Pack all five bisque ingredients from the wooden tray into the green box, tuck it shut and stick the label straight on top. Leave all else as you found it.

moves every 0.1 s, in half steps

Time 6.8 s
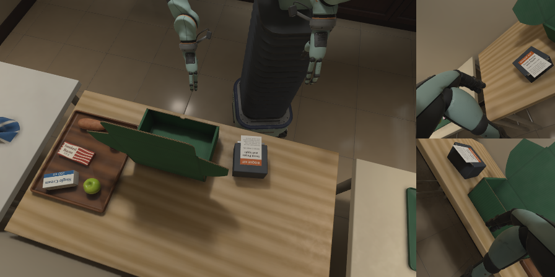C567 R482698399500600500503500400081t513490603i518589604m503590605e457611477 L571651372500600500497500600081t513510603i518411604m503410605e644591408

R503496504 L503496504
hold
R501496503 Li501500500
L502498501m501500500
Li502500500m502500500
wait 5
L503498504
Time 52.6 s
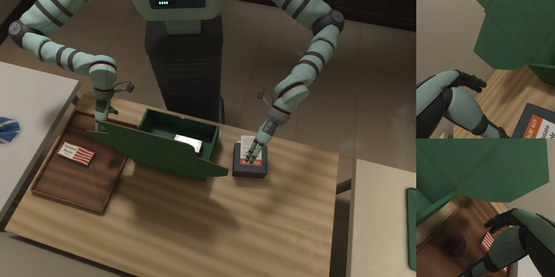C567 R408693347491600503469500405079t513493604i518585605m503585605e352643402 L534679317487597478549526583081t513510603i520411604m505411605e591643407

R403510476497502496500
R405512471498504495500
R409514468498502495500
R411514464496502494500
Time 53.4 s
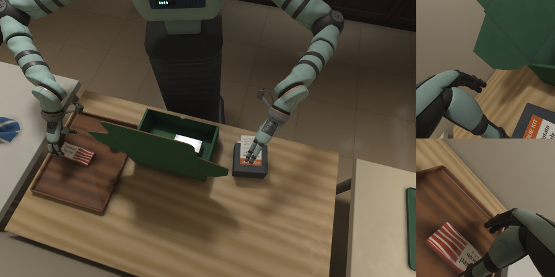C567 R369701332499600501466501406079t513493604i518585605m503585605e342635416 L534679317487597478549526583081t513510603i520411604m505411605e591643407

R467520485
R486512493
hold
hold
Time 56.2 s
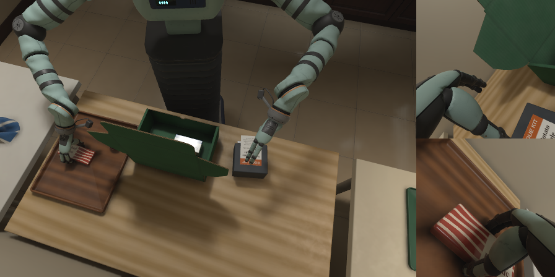C567 R366723330500600500463500407058t513504605i518573605m503576605e347648414 L534679317487597478549526583081t513510603i520411604m505411605e591643407

Rt500501500i499500500m500502500
Rt500506500i499496500m500502500
Rt501515499i500489500m500496500
R499494502
R499476502i500489499m500494500
R501454503t500513499i499488499
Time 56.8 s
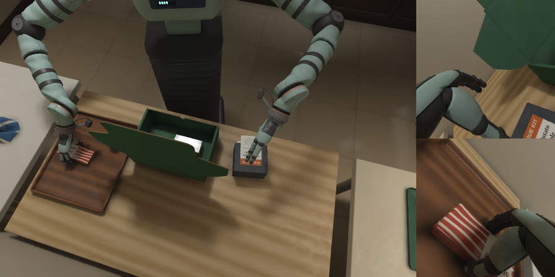C567 R366721330500600500463500407054t513507605i518572605m503574605e347647414 L534679317487597478549526583081t513510603i520411604m505411605e591643407

R503442504
R505436504t500514499i500490499
R513434506
R520440509
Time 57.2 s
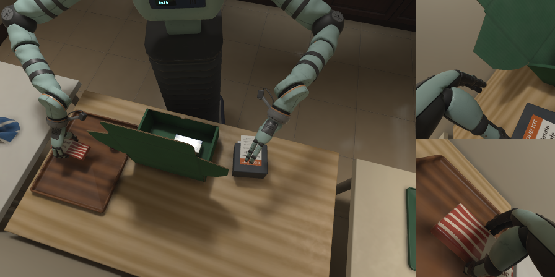C567 R368708331500600500463500407054t513506605i518572605m503573605e344640415 L534679317487597478549526583081t513510603i520411604m505411605e591643407

R522454510
R518466509
R511478505
R505490504
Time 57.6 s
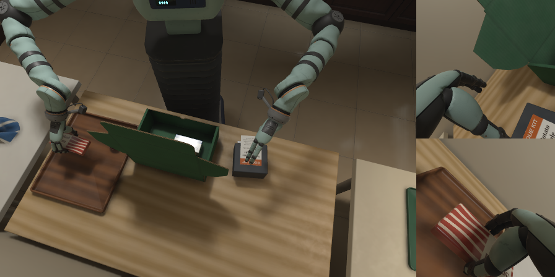C567 R371701332500600500462500407054t512506605i518572605m503573605e343636416 L534679317487597478549526583081t513510603i520411604m505411605e591643407

hold
hold
R523488513t502515499i499490500
R548480525500498500500
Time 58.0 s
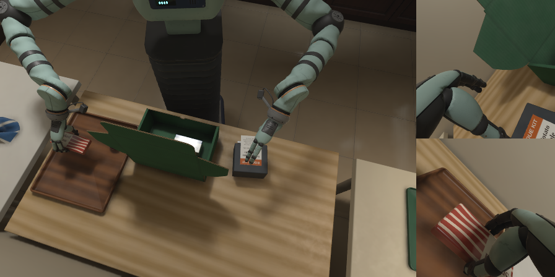C567 R372701333500600500462500407054t512506605i518572605m503573605e343636416 L534679317487597478549526583081t513510603i520411604m505411605e591643407

R569474532e502496490
R582472537500498500500
R591474536500496500500
R596478535501496498500
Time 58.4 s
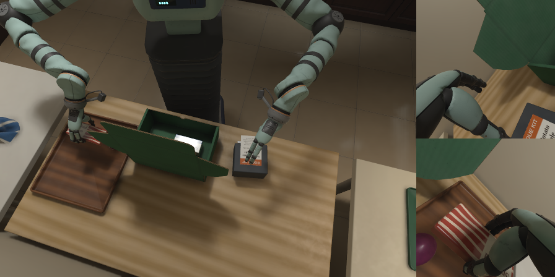C567 R390695341500600499465499406054t513506605i517572605m503573605e344637413 L534679317487597478549526583081t513510603i520411604m505411605e591643407

R600484527501496498500
R600488518
R601488510500498500500
R602490504500496500500
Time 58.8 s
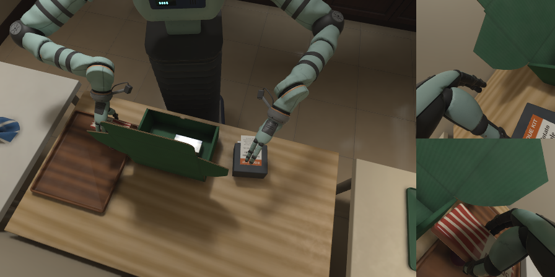C567 R413693345500600499466500406054t514506605i517572605m503573605e353646401 L534679317487597478549526583081t513510603i520411604m505411605e591643407

R603492498
R603494493501496498500t500514499
R601494492
R599496492500496500500e587514446
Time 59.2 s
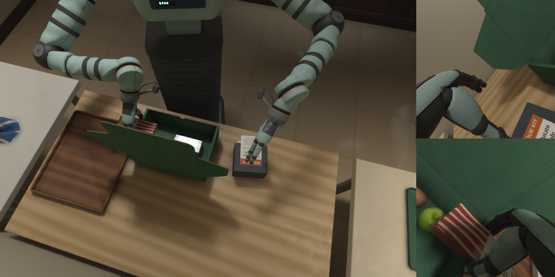C567 R436692343501600500469500405054t513506605i517572605m503573605e371652388 L534679317487597478549526583081t513510603i520411604m505411605e591643407

R601498488e592508451
R600502485
R598506484498496499500
R594512483
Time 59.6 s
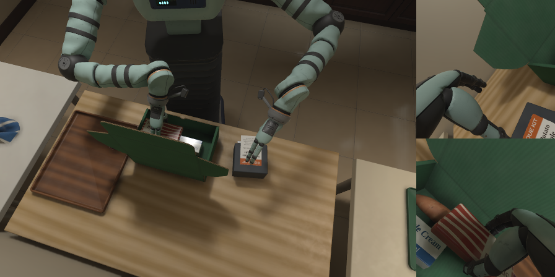C567 R459693340500600500471500404054t513506605i517572605m503573605e392655378 L534679317487597478549526583081t513510603i520411604m505411605e591643407

R585528480499496497500
R570542482
R541552493
R512558503
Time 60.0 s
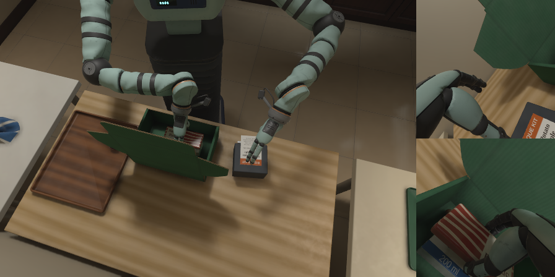C567 R475703336500600500473500404054t513506605i517572605m503573605e408658378 L534679317487597478549526583081t513510603i520411604m505411605e591643407

R497552505
R495540506
R496528505e503504504
R496520503500500500500t500511500i500492500m501497500
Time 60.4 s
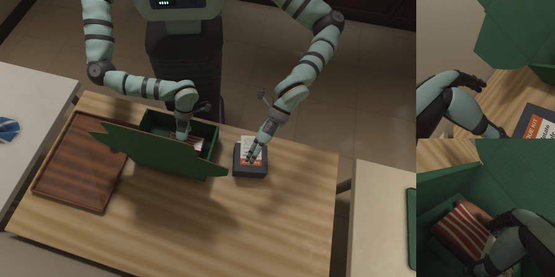C567 R475712337500600500473500404054t513506605i517572605m503573605e408661380 L534679317487597478549526583081t513510603i520411604m505411605e591643407

Rt500504500i500497500m500499500
Rt500499500i500501500m500501500
R497498501t500499500
Rt500498500i500502500m500502500
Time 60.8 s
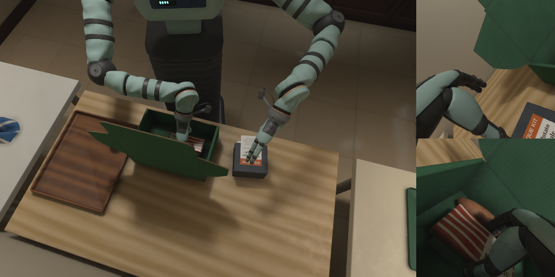C567 R475714337500600500473500404057t513504605i518574605m503574605e408662380 L534679317487597478549526583081t513510603i520411604m505411605e591643407

Rt500498500i500503500m500503500
Rt500497500i500504500m500504500
Rm500502500
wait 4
R496496503
